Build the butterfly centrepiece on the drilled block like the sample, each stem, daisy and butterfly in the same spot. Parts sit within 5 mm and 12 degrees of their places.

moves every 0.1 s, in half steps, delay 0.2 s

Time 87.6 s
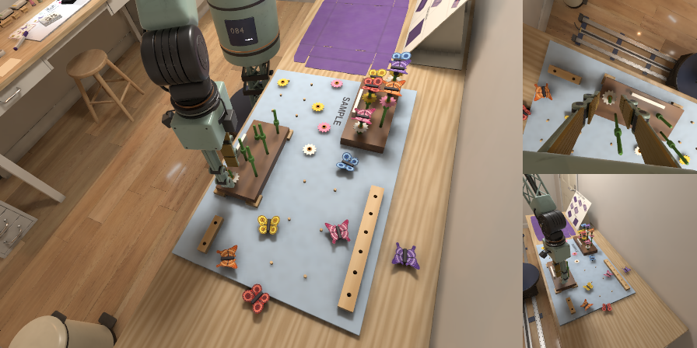C556 R457645352500600499515501599052e457483442

R534418537502502499500
R544424548502504499500
R554442560503504501500
R565470573503504501500
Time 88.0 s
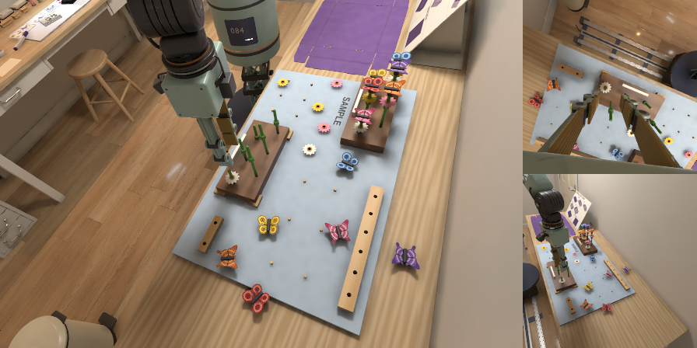C556 R463627358500600499517501599052e460471453

R576492585503504501500
R582500593504504498500
R585502594504504498500
R580508590504504498500
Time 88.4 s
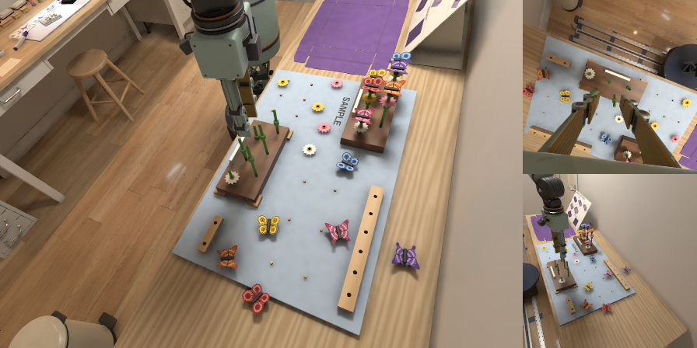C556 R478623375500600498519502598052e468460464

R577520587504504498500
R578534589504504498500
R580546590504506498500
R582550593
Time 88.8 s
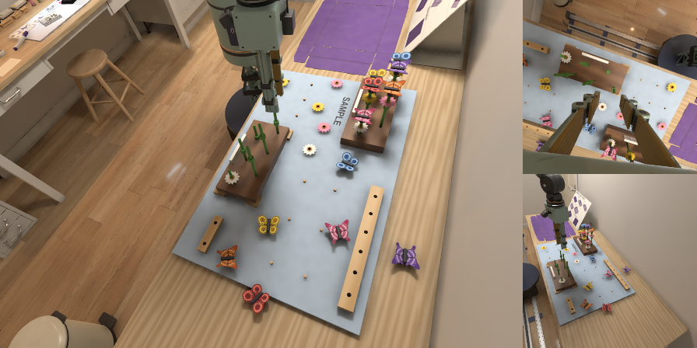C556 R494627394499600498523502597052e478455473

R582548593504504498500
R582548593504504498500
R582550593504506498500
R582550593
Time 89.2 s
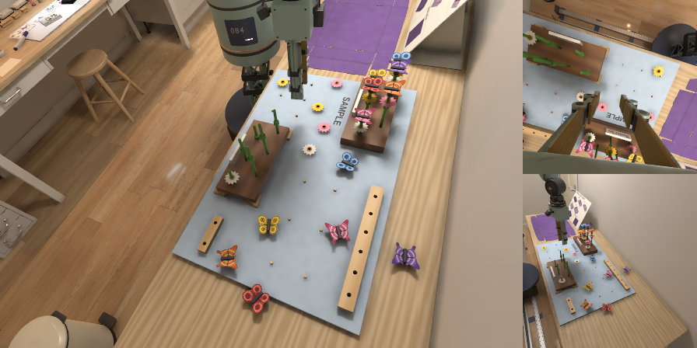C556 R512637413499600498526502597052e490455477

R582550593503504496500
R582550593503506496500
R577548587
R570548577504504496500
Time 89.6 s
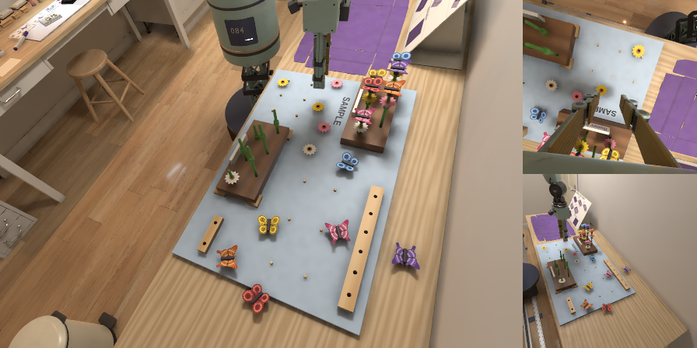C556 R528647432499600498530502595052e504457480

R550546556
R527544531
R512536512
R504528503
